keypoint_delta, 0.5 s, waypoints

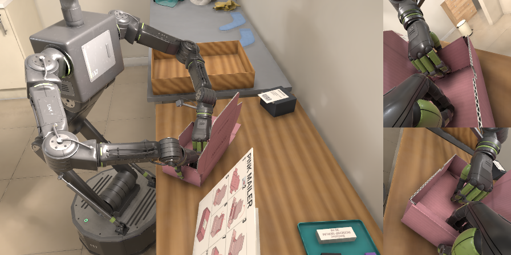R -53 829 780, -1 100 -2, 45 2 89, 18, tips 14 32 123, 20 65 124, 4 65 125, -12 64 120, -27 65 110. L -3 843 894, -4 98 -21, 15 22 96, 0, tips 14 -45 121, 18 -52 125, 5 -47 123, -12 -51 122, -27 -53 109. Base. Camera 1639, -2 62 78, 100 3 0

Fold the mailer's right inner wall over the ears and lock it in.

R491498485523503546507495518t504535485i500479492m501487495r501498500l500499500 L498514500500501502500501502t506469480i501522489m500508496r500499500l500500500 B500500500
